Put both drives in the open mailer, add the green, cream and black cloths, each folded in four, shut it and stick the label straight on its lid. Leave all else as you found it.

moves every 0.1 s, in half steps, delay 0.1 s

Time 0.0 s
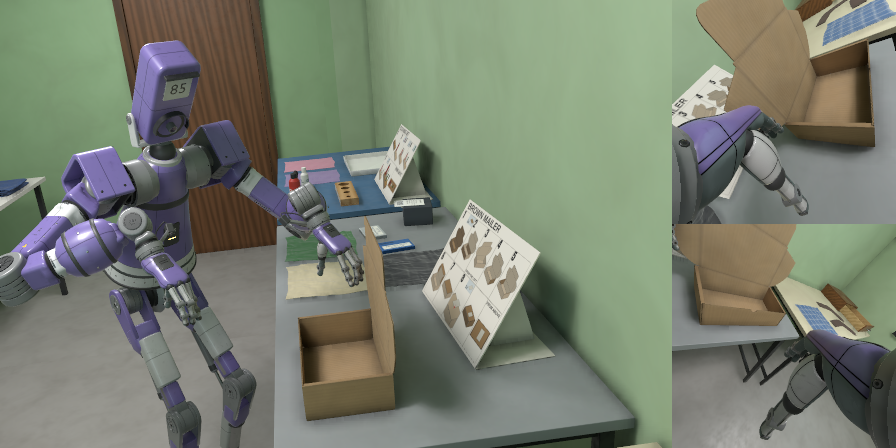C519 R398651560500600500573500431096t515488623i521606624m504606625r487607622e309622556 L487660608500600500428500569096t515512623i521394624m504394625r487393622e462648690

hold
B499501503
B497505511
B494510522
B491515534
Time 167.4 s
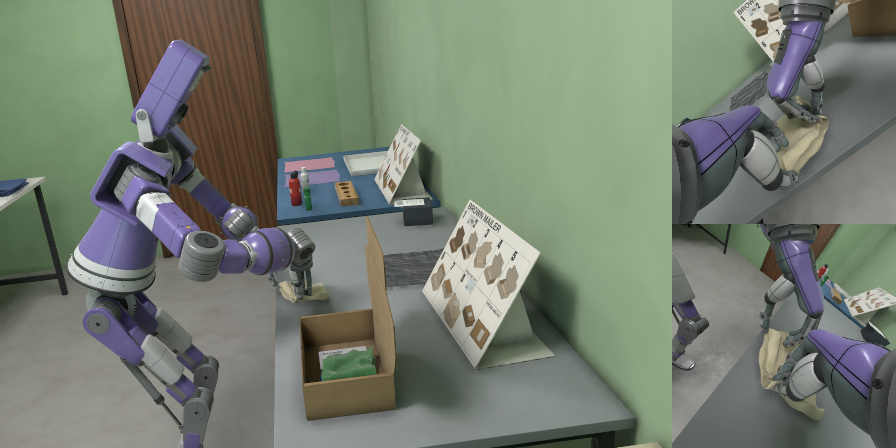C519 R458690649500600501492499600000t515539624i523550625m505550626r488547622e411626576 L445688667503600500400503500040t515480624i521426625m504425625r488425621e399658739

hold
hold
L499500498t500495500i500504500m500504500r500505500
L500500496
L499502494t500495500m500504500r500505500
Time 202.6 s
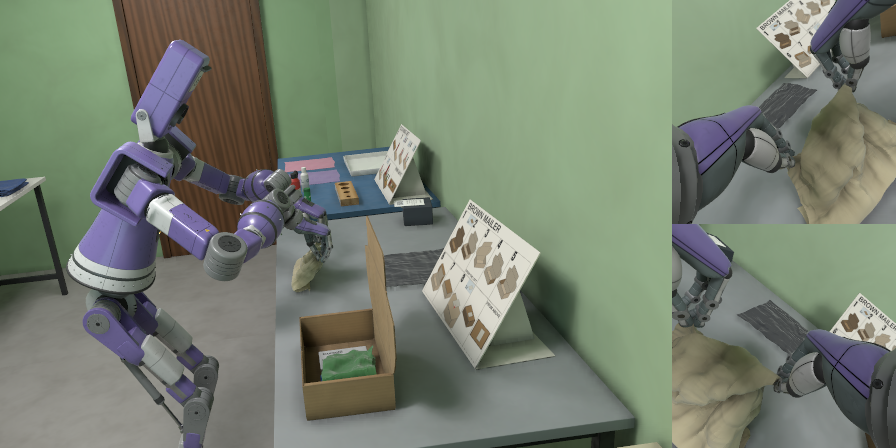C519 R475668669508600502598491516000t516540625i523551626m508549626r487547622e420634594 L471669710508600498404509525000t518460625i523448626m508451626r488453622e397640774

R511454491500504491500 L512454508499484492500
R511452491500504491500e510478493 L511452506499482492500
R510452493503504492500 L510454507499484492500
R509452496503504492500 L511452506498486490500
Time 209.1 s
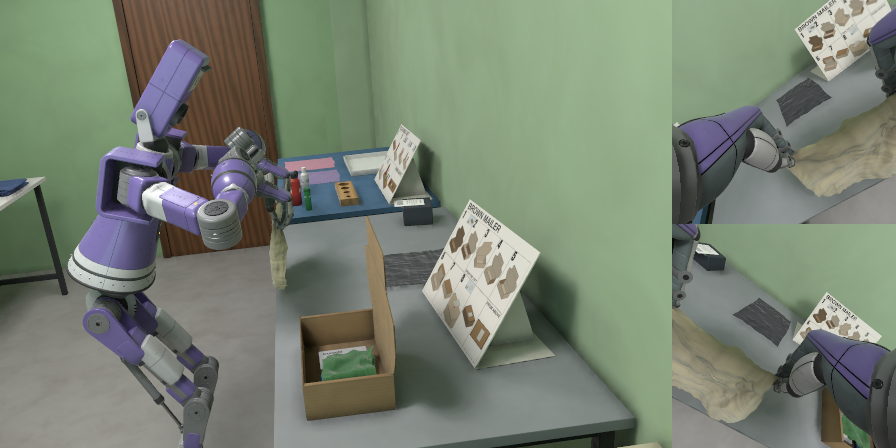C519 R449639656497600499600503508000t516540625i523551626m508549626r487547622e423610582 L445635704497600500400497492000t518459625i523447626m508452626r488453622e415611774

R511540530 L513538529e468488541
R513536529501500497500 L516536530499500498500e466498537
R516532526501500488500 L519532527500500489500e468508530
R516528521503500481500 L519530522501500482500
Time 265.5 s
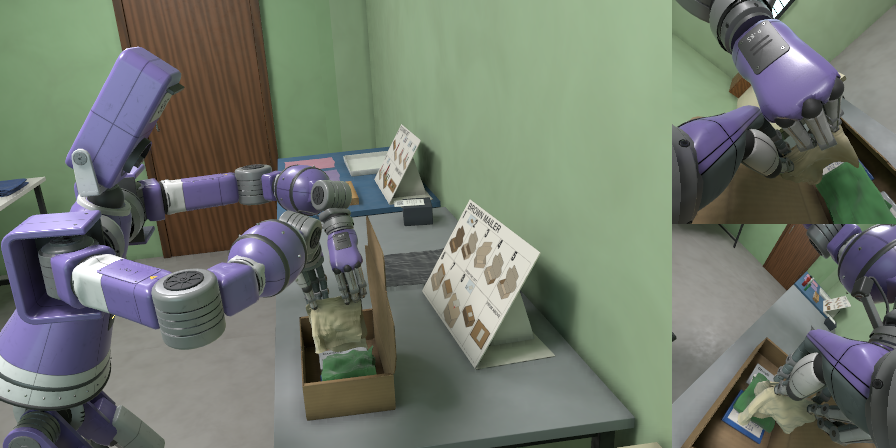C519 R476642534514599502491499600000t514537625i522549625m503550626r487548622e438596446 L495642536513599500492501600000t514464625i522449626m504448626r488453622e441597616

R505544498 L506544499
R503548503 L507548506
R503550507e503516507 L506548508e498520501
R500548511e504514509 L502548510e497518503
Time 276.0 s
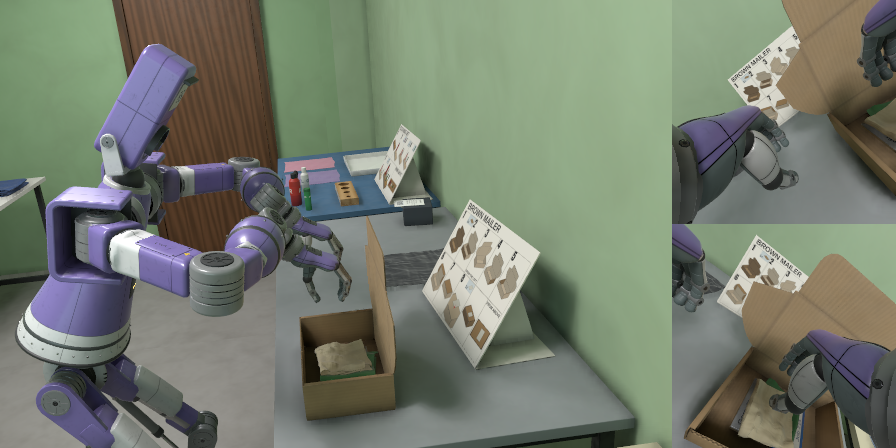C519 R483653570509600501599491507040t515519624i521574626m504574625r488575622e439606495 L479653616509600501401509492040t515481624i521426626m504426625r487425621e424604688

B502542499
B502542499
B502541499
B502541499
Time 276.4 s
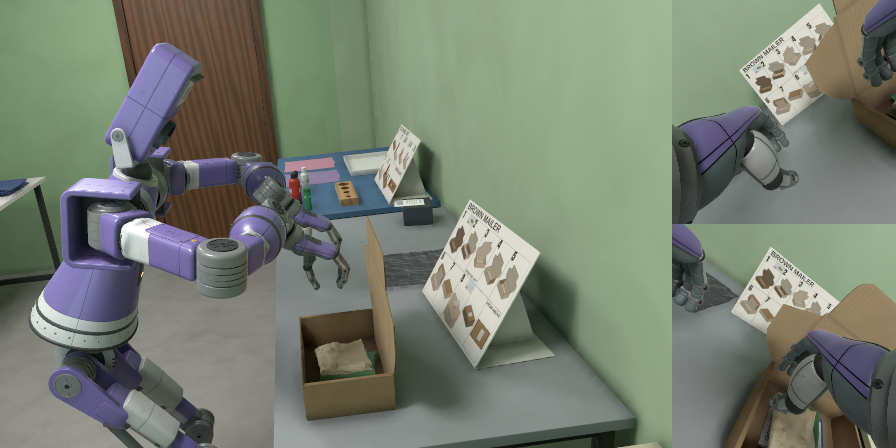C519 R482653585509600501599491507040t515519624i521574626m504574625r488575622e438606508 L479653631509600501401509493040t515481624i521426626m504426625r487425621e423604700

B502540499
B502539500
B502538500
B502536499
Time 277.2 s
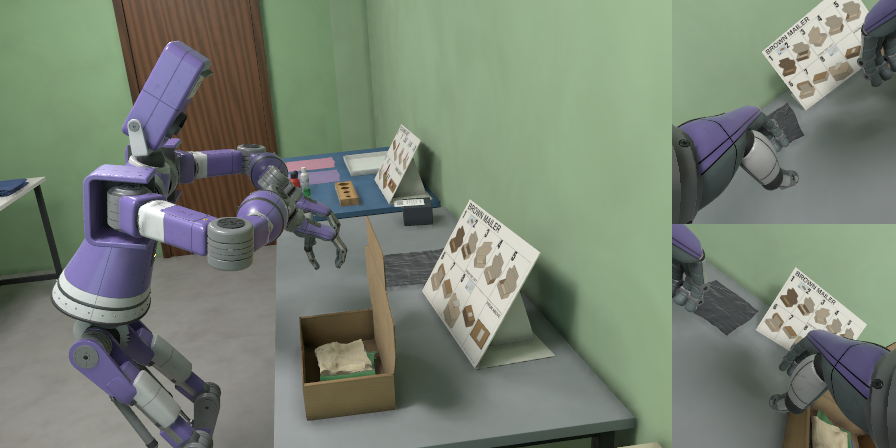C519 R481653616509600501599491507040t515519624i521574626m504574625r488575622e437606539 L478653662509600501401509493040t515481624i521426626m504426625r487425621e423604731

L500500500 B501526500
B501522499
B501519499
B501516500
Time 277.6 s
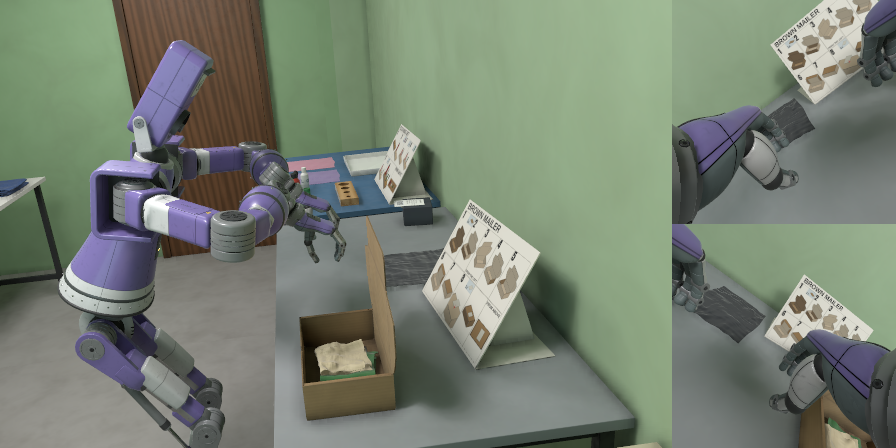C519 R481653627509600501599491507040t515519624i521574626m504574625r488575622e436606551 L478653673509600501401509493040t515481624i521426626m504426625r487425621e423604743

B501513500
B501510500
B500506500
B500503500
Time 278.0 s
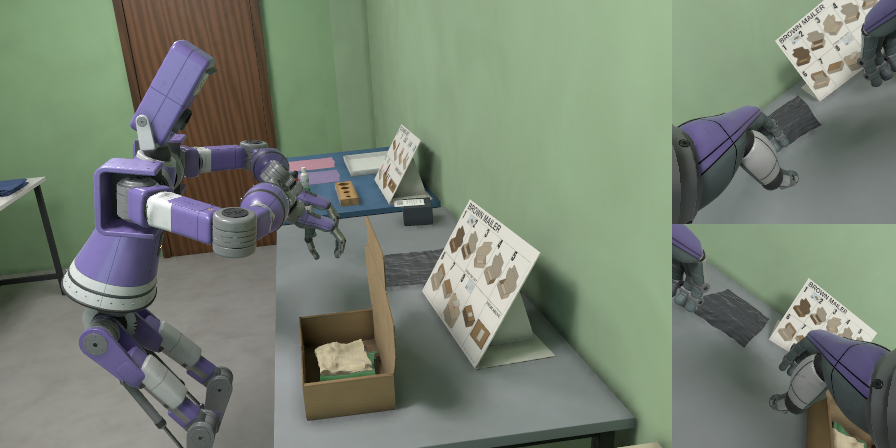C519 R481653632509600501599491507040t515519624i521574626m504574625r488575622e437606555 L478653678509600501401509493040t515481624i521426626m504426625r487425621e423604747

B503503500
B510508500
B519515500
B527522500
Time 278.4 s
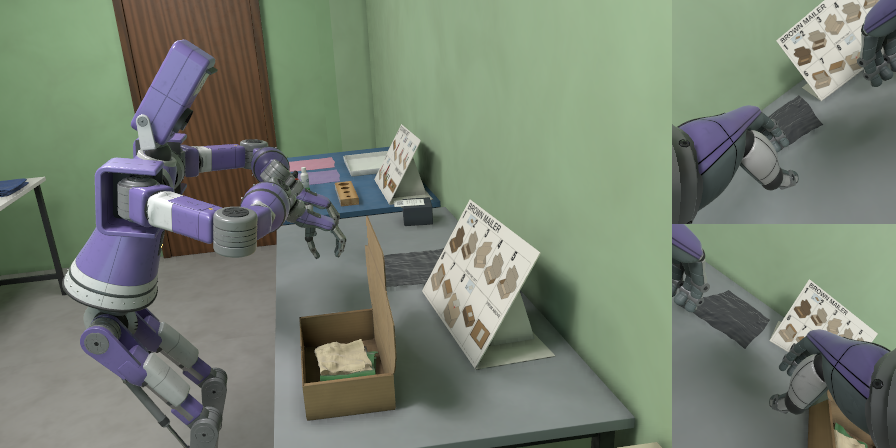C519 R483652634509600501599491507040t515519624i521574626m504574625r488575622e440606559 L479652680509600501401509493040t515481624i521426626m504426625r487425621e426604751

B535527500
B540532500
B544535500
B545536500
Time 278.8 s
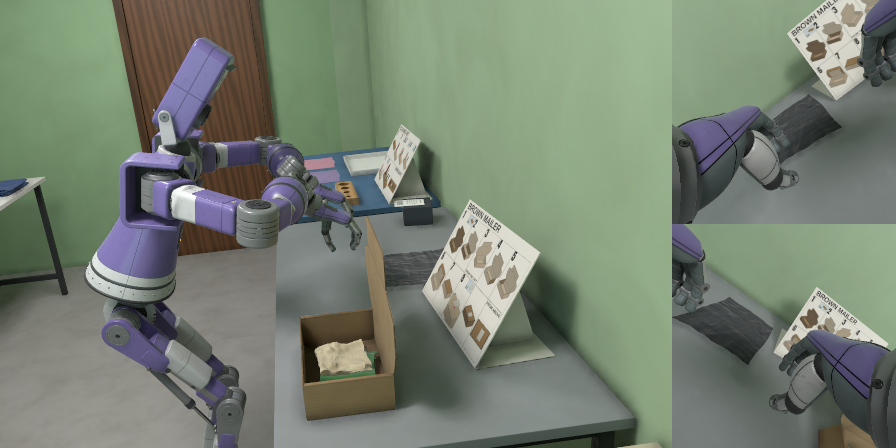C519 R497653647509600501599491507040t515519624i521574626m504574625r488575622e454606572 L493653692509600501401509493040t515481624i521426626m504426625r487425621e441604764

B546537500
B544535500
B540532500
B535528500
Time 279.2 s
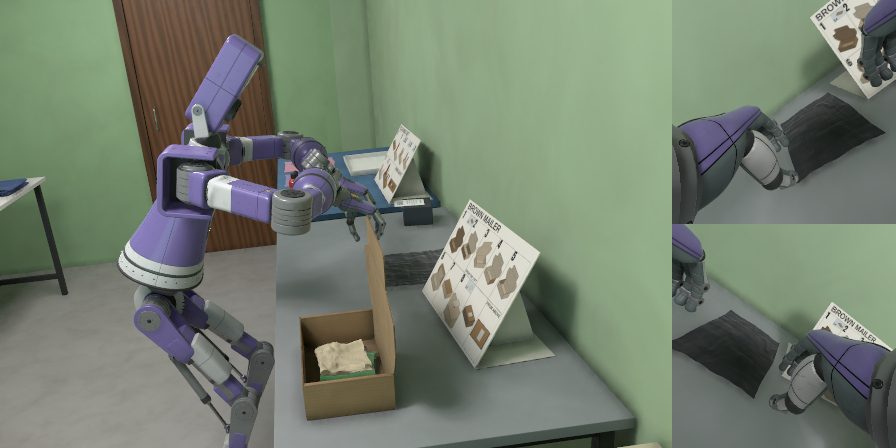C519 R512653661509600501599491507040t515519624i521574626m504574625r488575622e468606584 L509653707509600501401509493040t515481624i521426626m504426625r487425621e454604777

B529523499
B521517500
B513510500
hold
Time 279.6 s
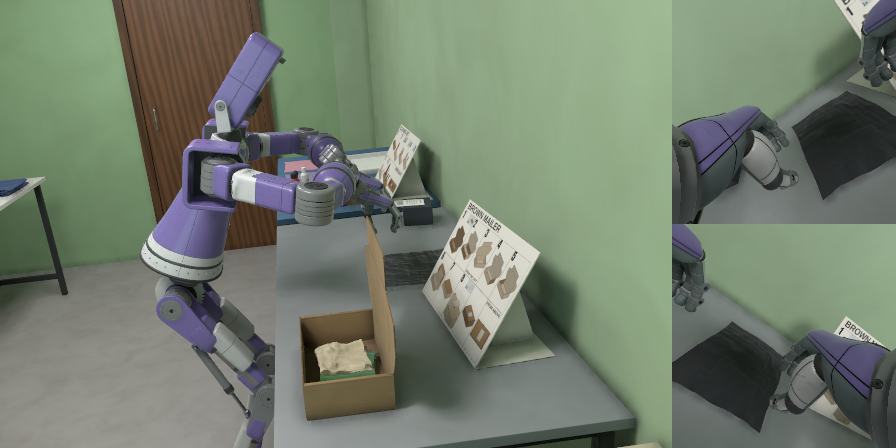C519 R524653672508600500599492507040t515519624i521574626m504574625r488575622e479606595 L521653718509600501401509493040t515481624i521426626m504426625r487425621e466604787

hold
hold
hold
hold
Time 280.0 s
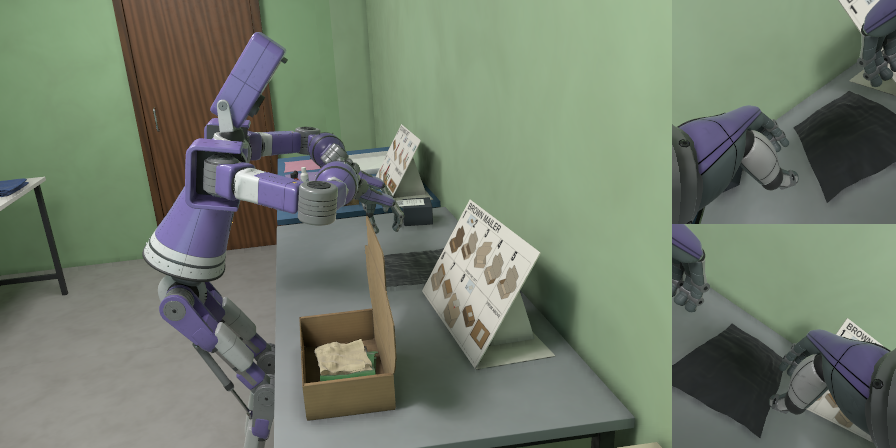C519 R525653673509600501599491507040t515519624i521574626m504574625r488575622e481606596 L522652718509600501401509493040t515481624i521426626m504426625r487425621e467604788

hold
hold
R505504498 L505504498
R513510499 L514510496
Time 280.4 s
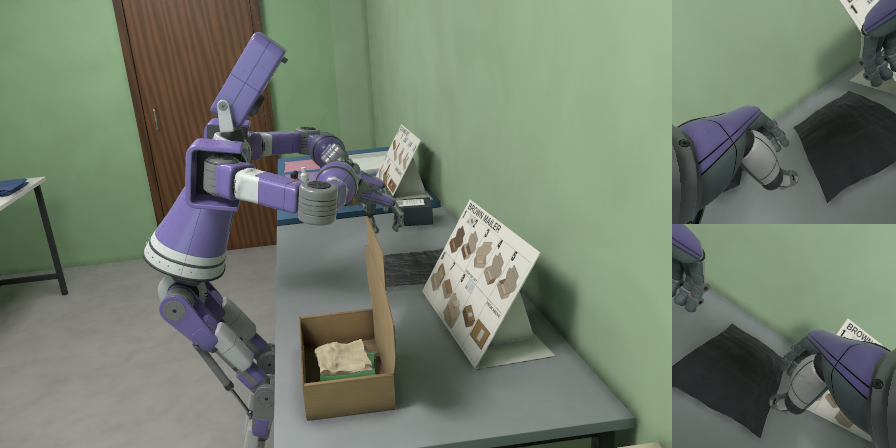C519 R525653673509600501599491507040t515519624i521574626m504574625r488575622e481606596 L522653719509600501401509493040t515481624i521426626m504426625r487425621e467604788

R523518496501500502500 L522518495501500502500
R526524495 L528522494
R532530492499500503500 L533528491499500503500
R536532492 L537534490499502503500
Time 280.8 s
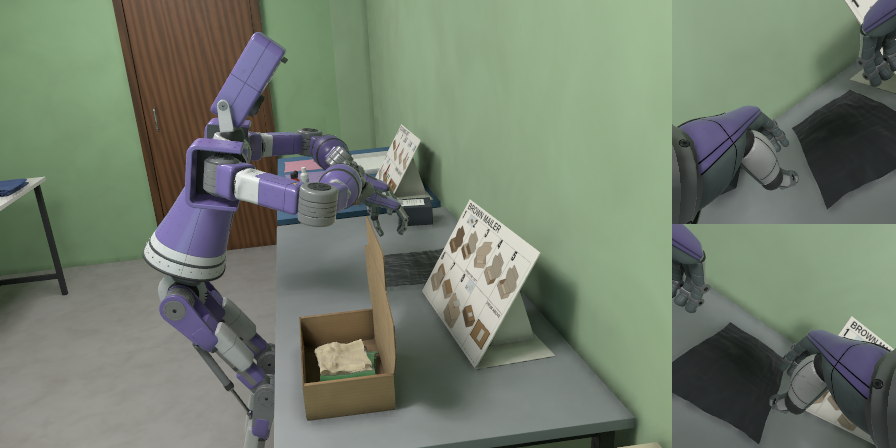C519 R529656672508600501599492507040t515519624i521574626m504574625r488575622e480607596 L526656718508600501401508493040t515481624i521426626m504426625r487425621e469606786

R539536493499502503500 L537538490
R536538492 L535540491499500503500
R532540494501500502500 L533538491499500503500
R531540495501500502500 L533540491e513512476
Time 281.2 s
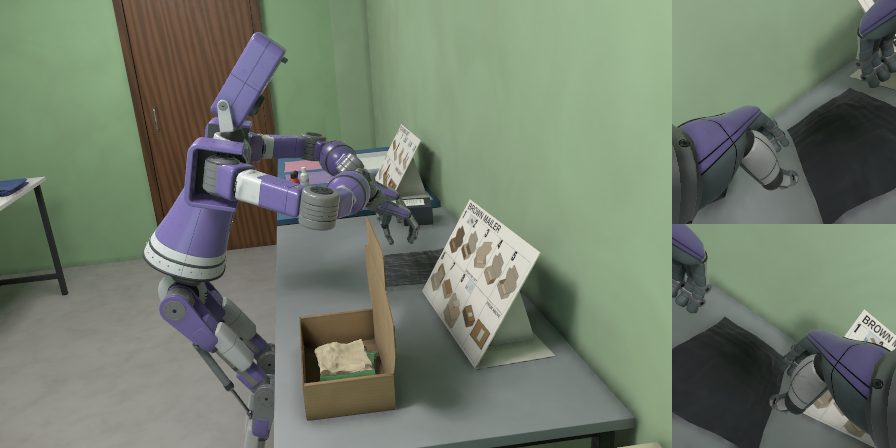C519 R537664670506600500600494506040t515519624i521574626m504574625r488575622e481611599 L534664715505600500400505494040t515481624i521426626m504426625r487425621e472610781

R530540493 L531540490501502502500
R530540493499500503500e506508513 L531540490
R528544494 L529542491499500503500
R527542497501500502500 L527544492
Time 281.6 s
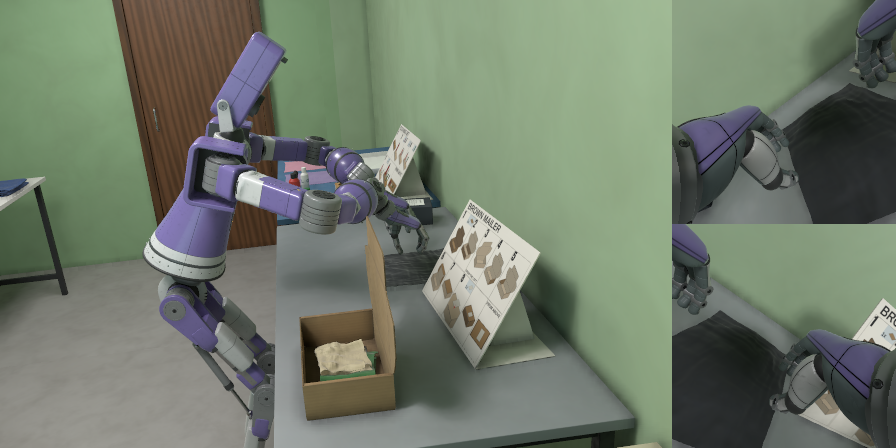C519 R542672669504600500600496506040t515519624i521574626m504574625r488575622e482613601 L540671714504600501400504495040t515481624i521426626m504426625r487425621e474612777

R526544495 L527544492499500503500
R526544495501500502500 L525546493
R520548495499500503500 L522548495
R514550498 L515548495500500500500
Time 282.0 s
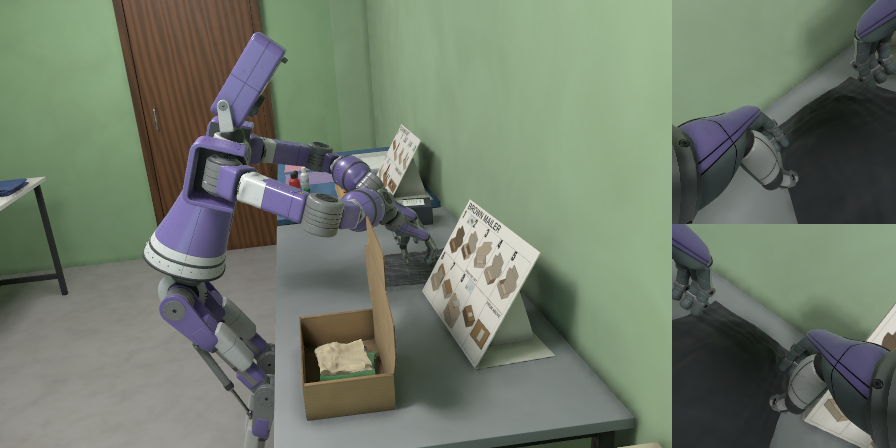C519 R548680668502600500600498506040t515519624i521574626m504574625r488575622e482616604 L545680712502600500400502494040t515481624i521426626m504426625r487425621e476617771

R506544499 L507544497e503514481
R502540499 L504538500500500500500e501512487
R502530499 L502530499e500512491
R500522500 L500522500
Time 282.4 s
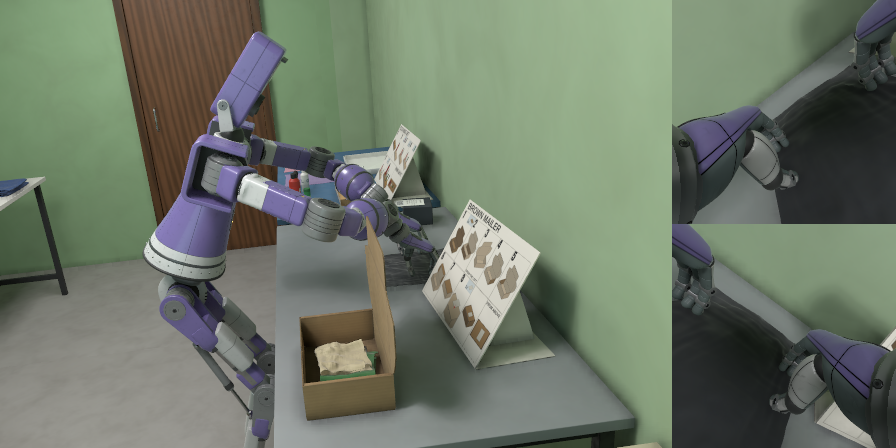C519 R550691668501600500600499506040t515519624i521574626m504574625r488575622e482622607 L548690711501600500400501495040t515481624i521426626m504426625r487425621e476621767

R500510500 L500510500
hold
hold
Rt500504500i500497500m500497500r500497500 Lt501496500i500504500m500503500r500502500
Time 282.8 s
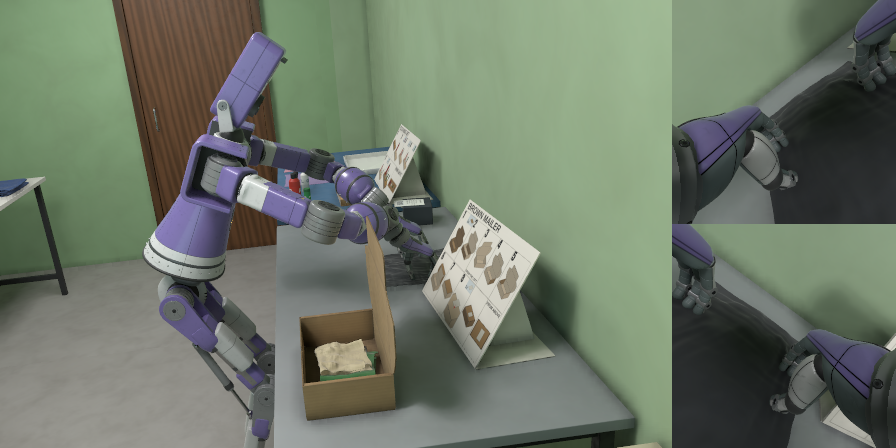C519 R550692668502600500600499506040t515519624i521574626m504574625r488575622e482622607 L548692711502600500400502495040t515481624i521426626m504426625r487425621e476622766

Rt500506500i500494500m500495500r500495500 Lt501494500i500506500m500505500r500504500
Rm500495500r500495500 Lr500504500
Ri500494500m500495500r500495500 Lt500495500i500506500m500505500r500504500
Rt500505500i500494500m500495500r500495500 Lt500495500i500506500m500505500r500504500
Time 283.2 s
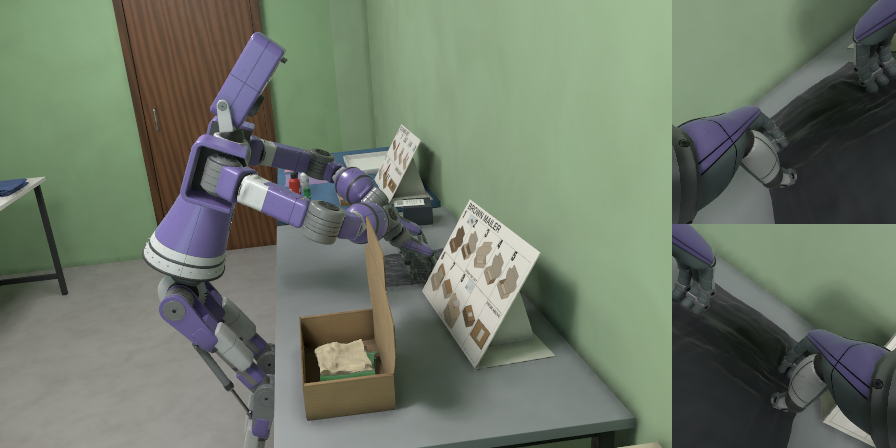C519 R550692668501600500600499506031t515523624i521569626m504570625r488570622e482622607 L547692711501600500400501495032t515477624i521431626m504430625r487429621e476622766

Ri500494500m500495500r500495500 Lt500495500i500506500m500505500r500504500
Rt500505500i500494500m500495500r500495500 Lt500495500i500507500m500505500r500504500
Rt501505500i500494500m500495500r500495500 Lt500494500i500507500m500505500r500504500
Rt501505500i500494500m500495500r500495500 Lt500494500i500507500m500505500r500504500
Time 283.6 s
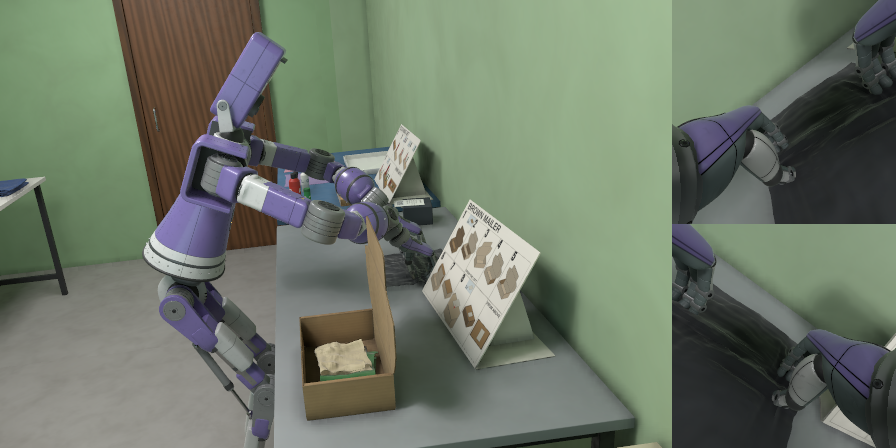C519 R550692668501600500600499506022t514526625i521562626m504564625r488564622e482622607 L547692711502600500400502495022t514474625i521438626m504436625r487434621e476622766

Rt501506500i500494500m500495500r500495500 Lt501494500i500507500m500505500r500504500
Rt500506500i500493500m500495500r500495500 Lt501493499i500507499m500505500r500504500
Rt500506500i500493500m500495500r500495500 Lt501493499i500508499m500505500r500504500
Rt500506500i500492499m500495500r500495500 Lt500494500i500507499m500505500r500504500
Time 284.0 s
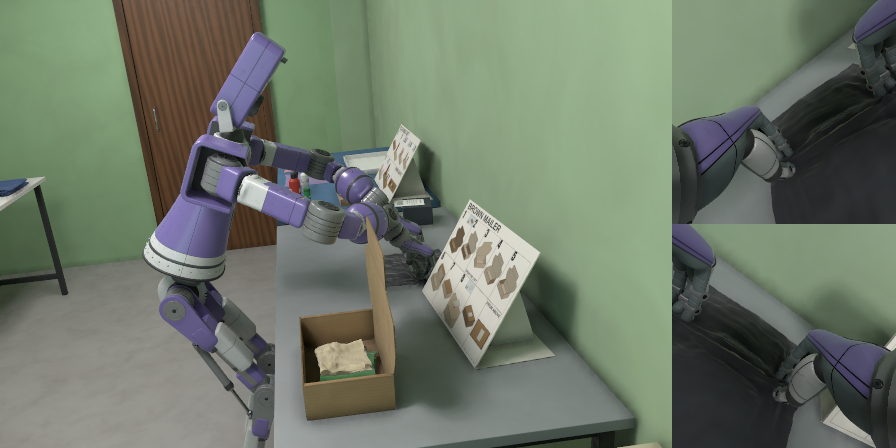C519 R550692668502600500600498506008t515532625i521555626m504557625r488557622e482622607 L548692711502600500400502495007t515467624i521447626m504443625r487439621e476622766

Rt500506500i500492498m500495500r500495500 Lt500495500m500505500r500504500
Rt500506500m500495500r500495500 Lt500494500i500505499m500505500r500504500
Rt500507500m500494500r500495500 Lt500492499m500505500r500504500
Rt500503499m500494499r500494500 Lt500497499i499502499m500505500r500504500
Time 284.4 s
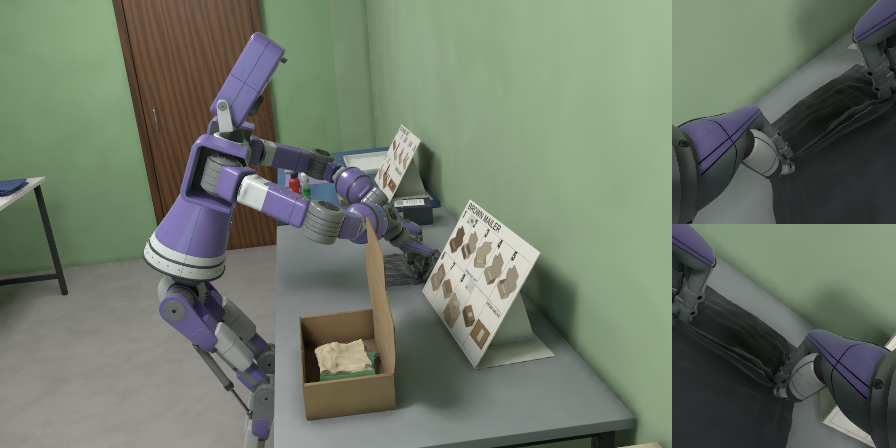C519 R550692668502600500600498506001t515535626i522549625m504552626r488552622e482622607 L548692711502600500400502495002t515466625i522449626m504448626r487443621e476622766

Rt501512497i499494498m500497498 Lt500490497i499506498m500502499r500507500
Rt502524491i498488495m501494496 Lt502478492i498513495m500505497r500508500
Rt504535485i497482491m501492495 Lt504468486i498519491m501507495
Rt504537483i497480490m501490495 Lt504466484i497521490m501508495
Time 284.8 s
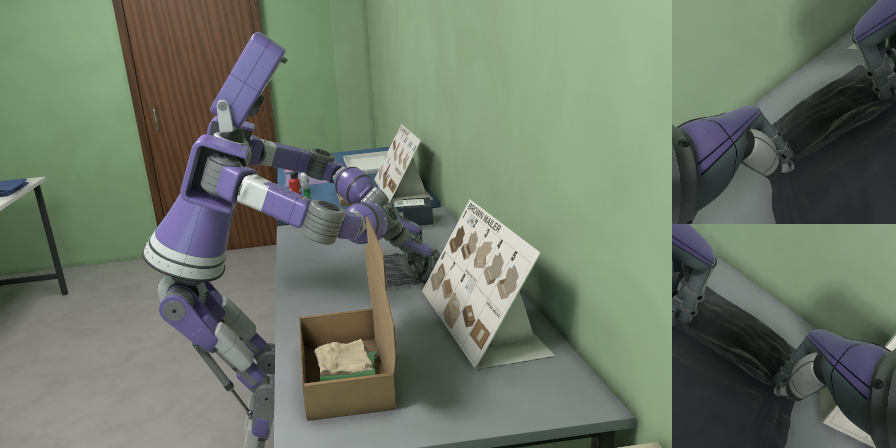C519 R550692668502600500600498506000t515536626i521549625m504550625r488547622e482622607 L548692711502600500400502495000t515463625i522450626m504451625r487451622e476622766

hold
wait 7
R501504497 L499504503
R501500497 L499500503
R501494497e504490498 L501496502
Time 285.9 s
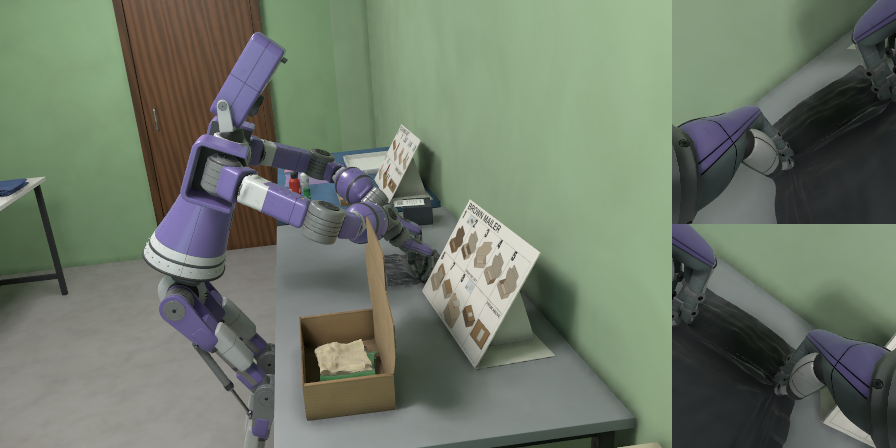C519 R550692668502600500600498506000t514537625i521549625m504549625r488547622e482622607 L548692711502600500400502495000t516461624i522448626m504452624r487453621e476622767

R501490497 L501490502
R501484497 L501482502
R499482498 L501480502
R500482500 L500482500
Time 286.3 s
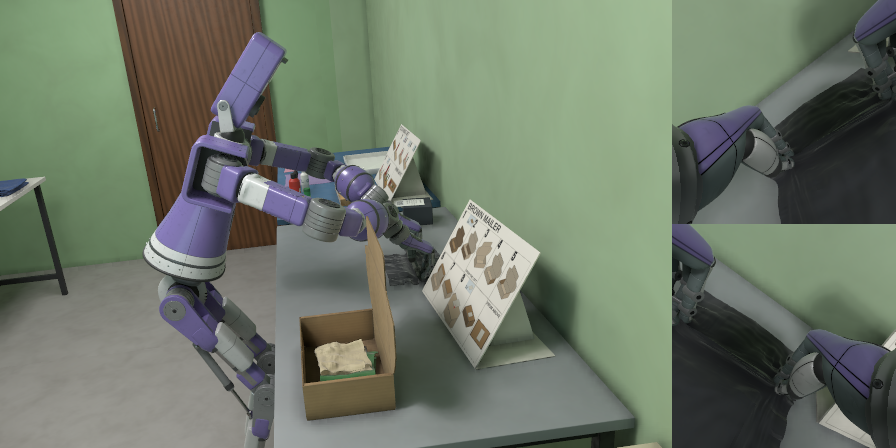C519 R550689668502600500600498506000t514538625i522549625m504549625r488547622e483620607 L548689711502600500400502495000t516461624i522448626m504452624r487453621e477620767

R500486500 L498486501
R502488499 L500490500
R501490497 L500494500
L500496500
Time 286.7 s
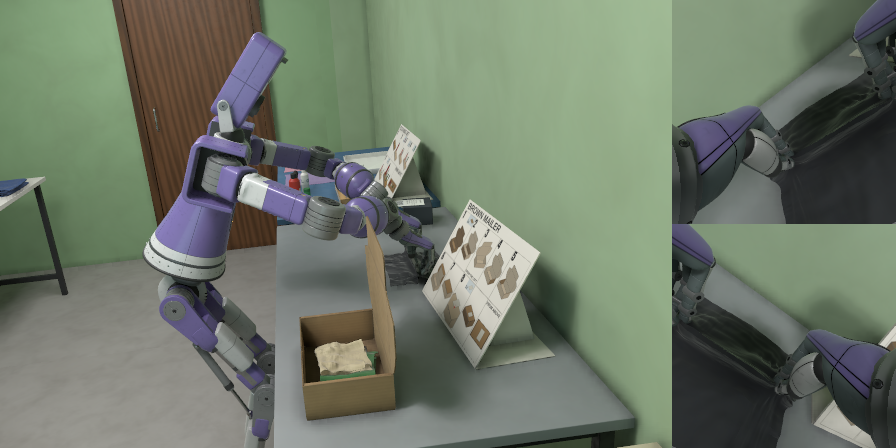C519 R550686668502600500600498506000t514538625i522549625m504549625r488547622e483619606 L548686711502600500400502495000t516461624i522448626m504452624r487453621e477619768

hold
L501500502
hold
R500500500 L501500502
R500494500 L500494500
R500486500 L500486500
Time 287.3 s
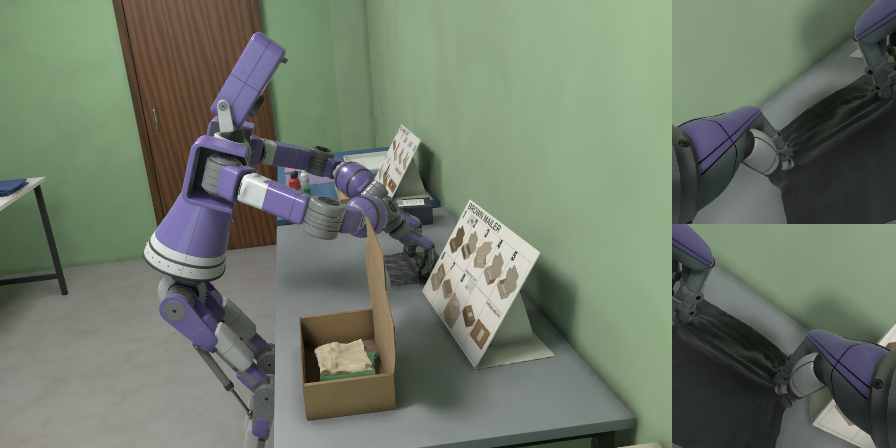C519 R550686668502600500600498506000t514538625i522549625m504549625r488547622e483619606 L548686711502600500400502495000t516461624i522448626m504452624r487453621e477619768

R500476500 L500476500499500498500
R500470500501500497500 L499468503501498497500
R502462499500500496500 L499462503501498497500
R502458499500500496500 L498460501501500497500e502476510
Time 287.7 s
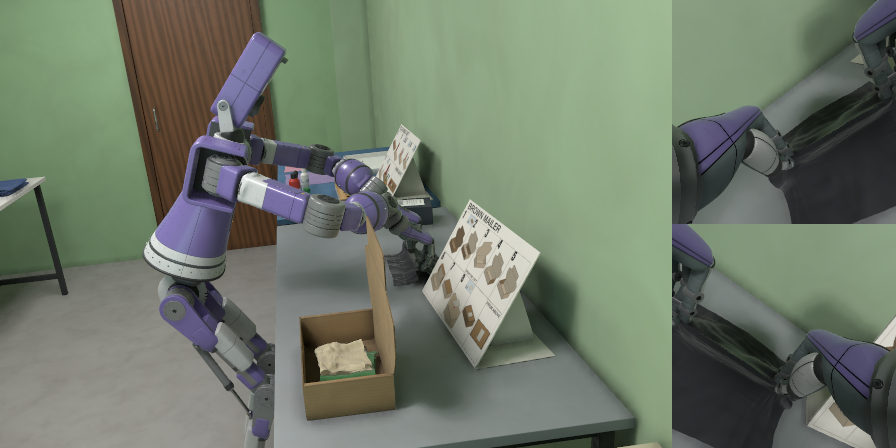C519 R550681668503600500600497506000t514538625i522549625m504549625r488547622e483616604 L548681711503600500400503494000t516461624i522448626m504452624r487453621e477617770

R500454500500498496500 L498456501500500496500
R500456500500498496500e501476488 L499456503500500496500
R499454503500498496500e502474490 L499454507500498496500
R497452508500498496500 L496452511501498493500
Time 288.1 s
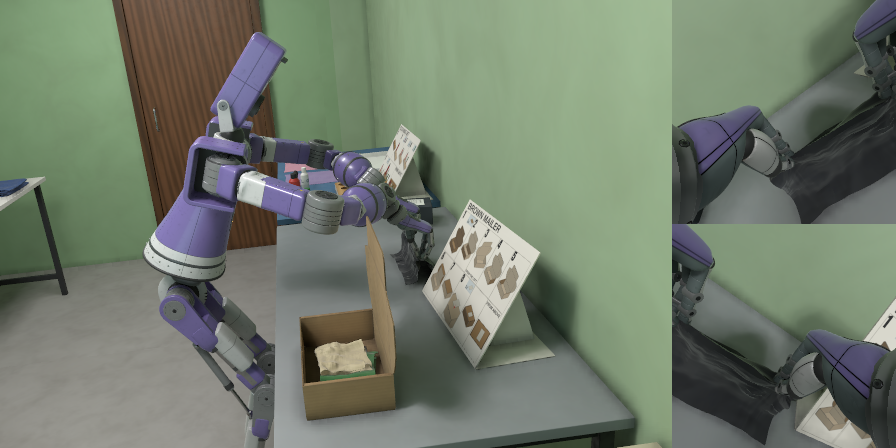C519 R550673668506600500600494507000t514538625i522549625m504549625r488547622e483613603 L547673711506600500400506494000t516461624i522448626m504452624r487453621e477613771

R495454513499498494500 L493452514501498493500
R497456517499500494500 L493456519501498493500
R496464520501500493500 L492464521500498496500
R493474523 L491474524500498496500
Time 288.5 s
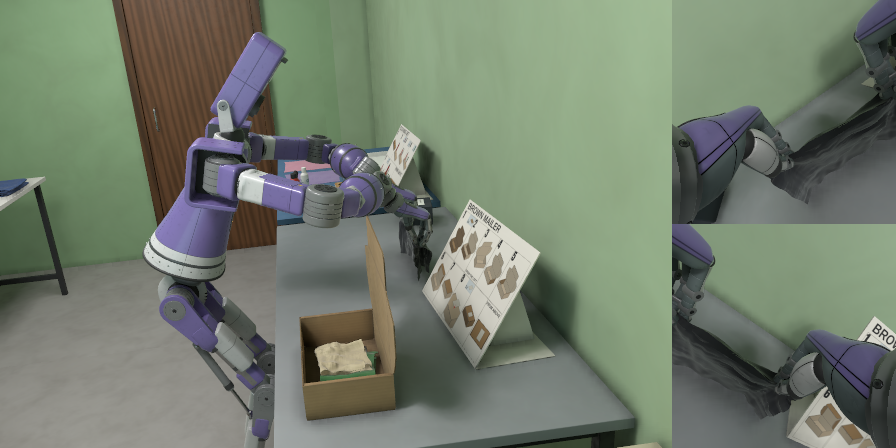C519 R550662671511599501599489507000t514538625i522549625m504549625r488547622e484609603 L546662714511599501401511492000t516461624i522448626m504452624r487453621e475609777

R491482528500498496500 L490480531
R489484534 L488486536501500497500e480486533
R487490534 L486490537
R487494534 L485494535
